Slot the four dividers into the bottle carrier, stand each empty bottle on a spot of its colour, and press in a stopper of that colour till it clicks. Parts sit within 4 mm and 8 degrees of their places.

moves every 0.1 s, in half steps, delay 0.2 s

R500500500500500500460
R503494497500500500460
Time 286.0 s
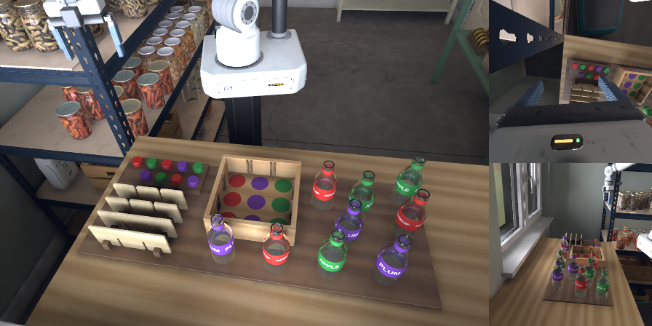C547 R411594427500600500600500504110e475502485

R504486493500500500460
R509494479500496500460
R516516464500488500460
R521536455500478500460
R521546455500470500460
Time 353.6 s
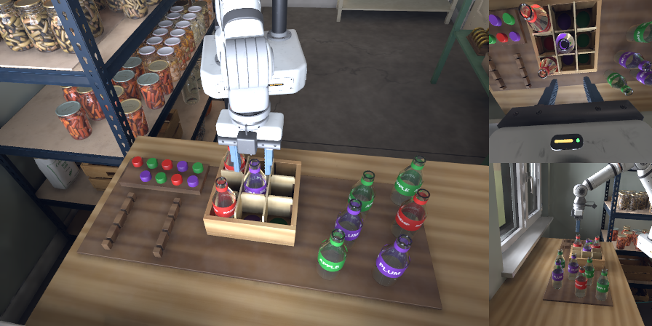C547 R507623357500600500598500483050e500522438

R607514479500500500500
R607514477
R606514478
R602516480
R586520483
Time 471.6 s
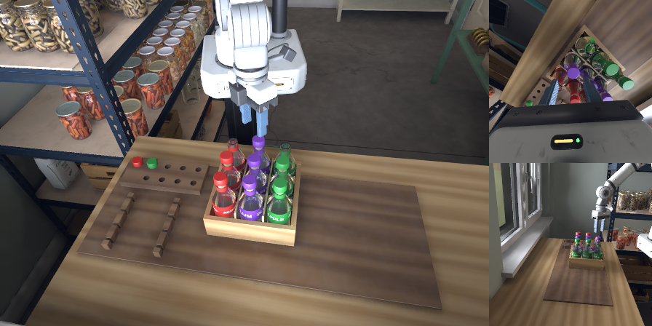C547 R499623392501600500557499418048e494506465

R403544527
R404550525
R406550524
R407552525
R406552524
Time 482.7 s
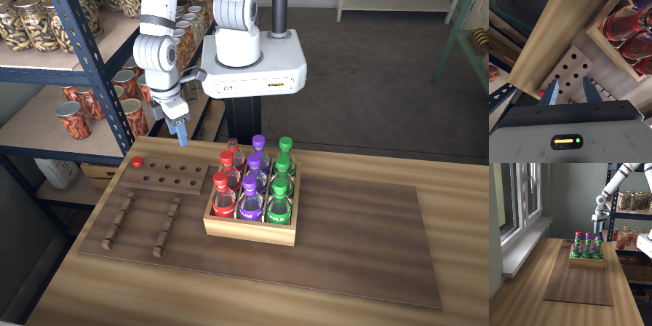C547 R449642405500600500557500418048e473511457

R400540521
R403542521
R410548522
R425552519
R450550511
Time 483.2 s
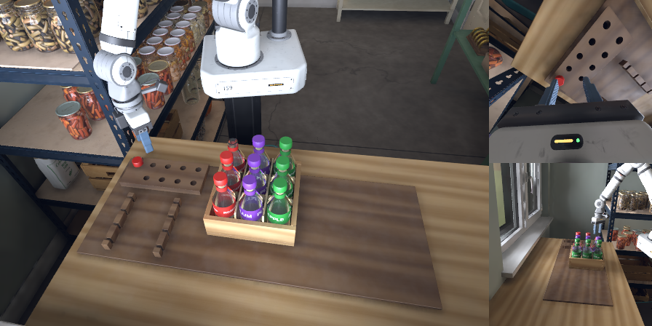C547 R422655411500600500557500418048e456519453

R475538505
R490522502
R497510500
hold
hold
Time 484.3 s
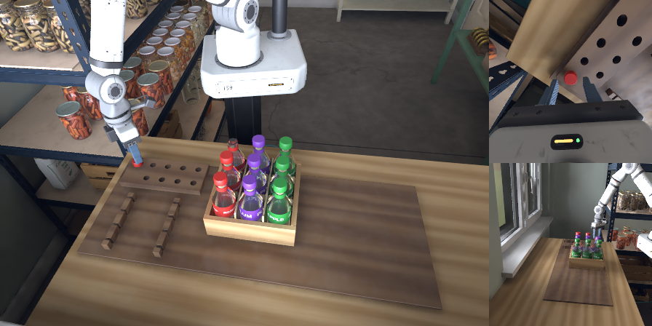C547 R417668413500600500557500418048e447528447

hold
hold
hold
hold
R500500500498500499460
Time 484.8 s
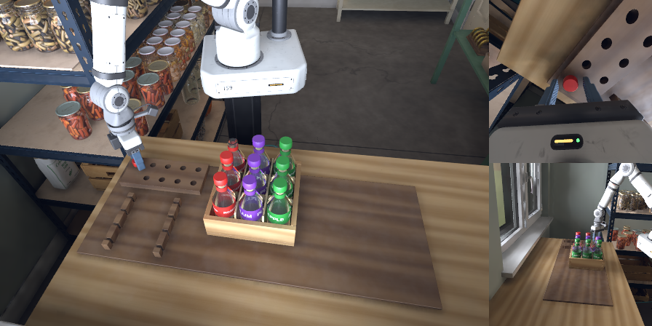C547 R417671412500600500557500418048e445530445

R500500500498500499460
R500500500500500500460
R500500500500500500460
R500500500500500500466
hold
R502498501
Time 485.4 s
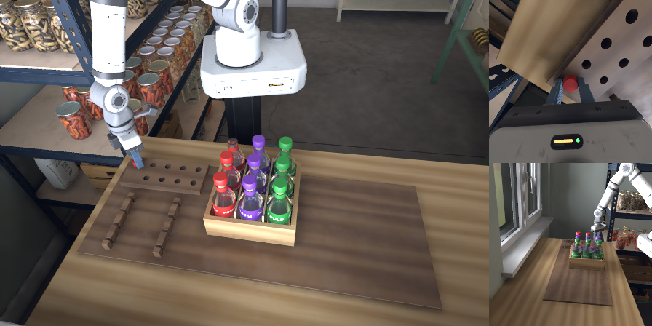C547 R417671412500600499557499418029e445530445

R502488501
R500472500
R504448498
R515428497
R539420490
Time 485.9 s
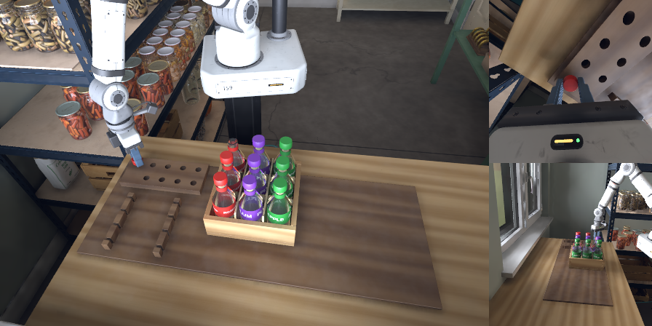C547 R417667412500600499557500418028e448527448

R561422483
R577432478
R589442477501500498500
R594452476
R596458475
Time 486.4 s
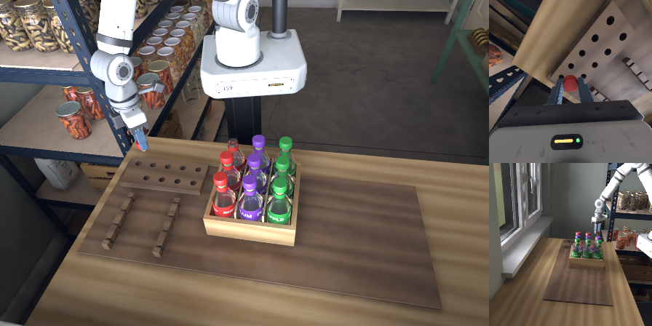C547 R430648409499600499557500418028e464514456

R597460476
R597462476
R598462475
R597460473
R597460473
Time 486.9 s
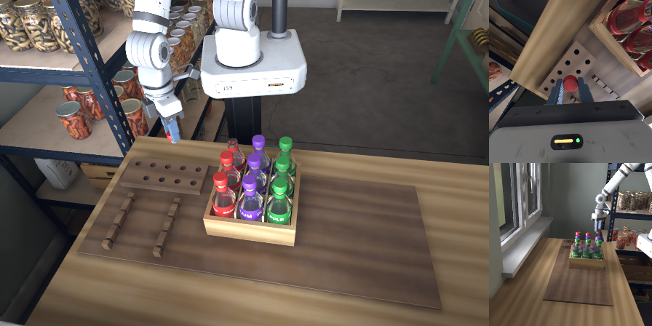C547 R458636402500600500557500418028e479509461

R598462475
R594464476
R586470477
R566484482
R547498487
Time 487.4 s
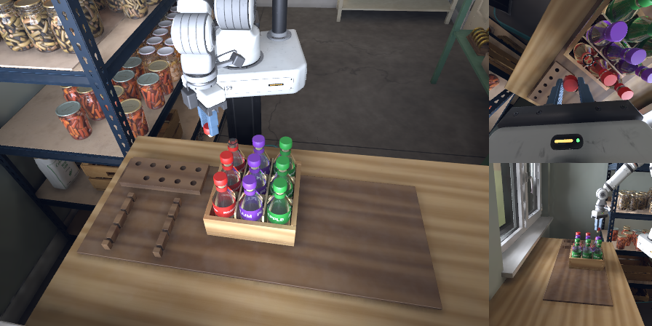C547 R483626395500600500557500418028e489506464

R524508493
R508508496
hold
hold
hold
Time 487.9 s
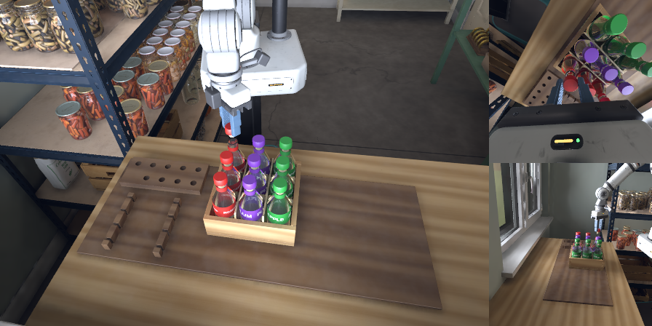C547 R489627393500600500557500418028e491507463

R499510502
R499520502
R500530500
R500532500
R500532500
R499528502
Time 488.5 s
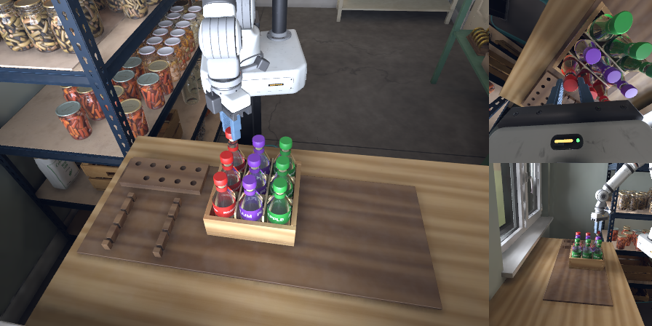C547 R489633393500600500557500418028e491509459

R500522500
R500524500
R500526500
R500524500
R500516500
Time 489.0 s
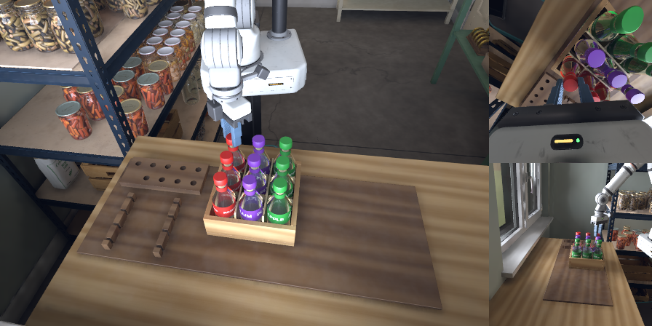C547 R489635393500600499557499418028e491509457

R500508500
R500506500
hold
hold
R500500500500500500500
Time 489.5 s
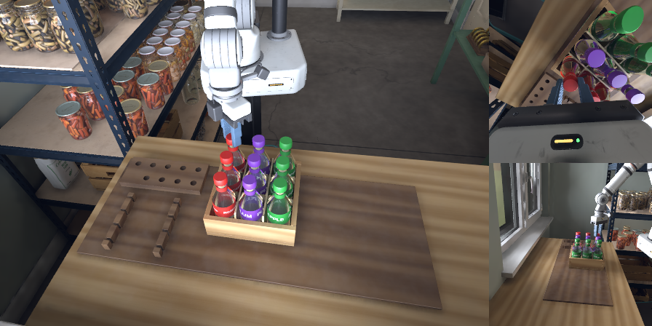C547 R489635393500600499557499418028e491509457

hold
hold
hold
R500500500500500500520
hold
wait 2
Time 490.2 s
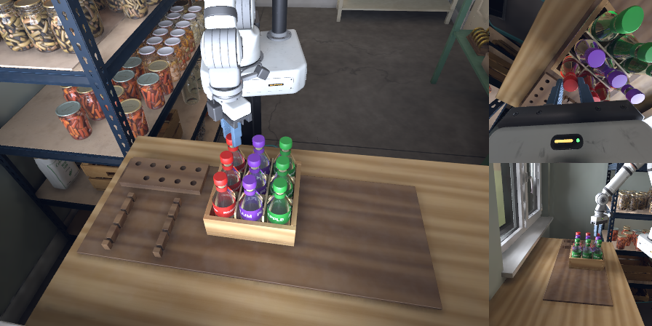C547 R489635393500600499557499418040e491509457

hold
hold
R500496500
R500490500
R500472500
R500446500
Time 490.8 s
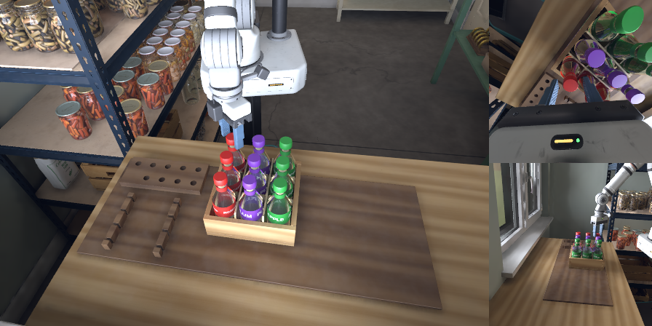C547 R489635393500600499557499418048e491509458

R501424506
R501416521
R500422541
R500438567
R501456584
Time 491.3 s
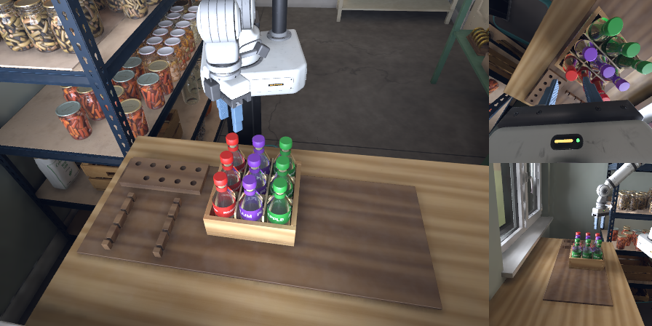C547 R489618396500600499557499418048e491503473

R501468587
R500478575
R500486554
R500492531
R501496511
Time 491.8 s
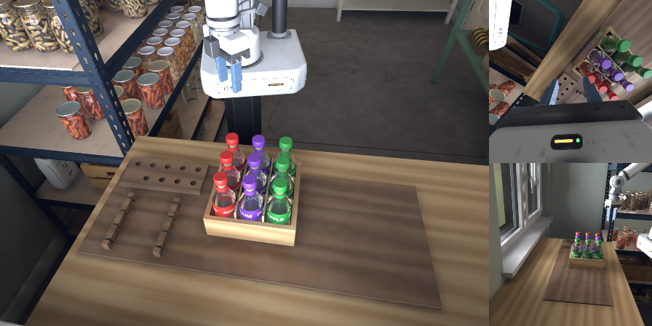C547 R489608417500600499557499418048e492499495

hold
hold
hold
hold
hold
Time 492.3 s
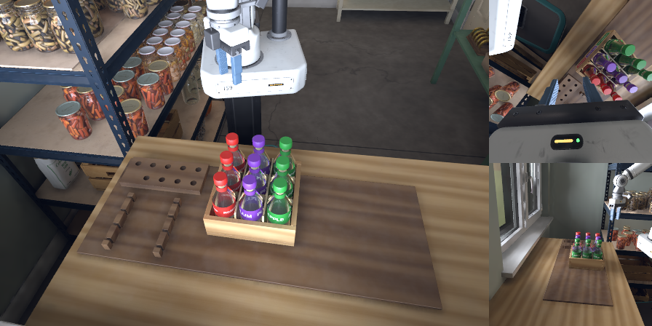C547 R490608418500600499557499418048e492499497

hold
hold
hold
hold
hold
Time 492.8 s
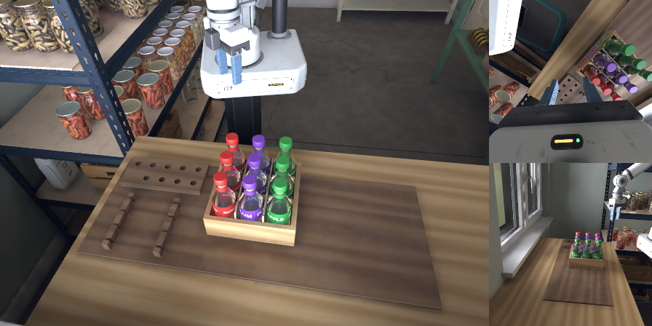C547 R490608418500600499557499418048e492499497

hold
hold
hold
hold
hold
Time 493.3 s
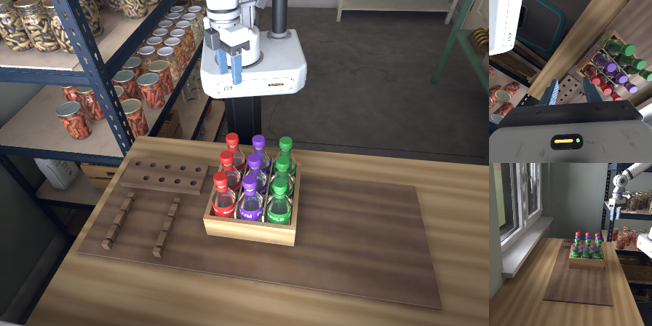C547 R490608418500600499557499418048e492499497

done
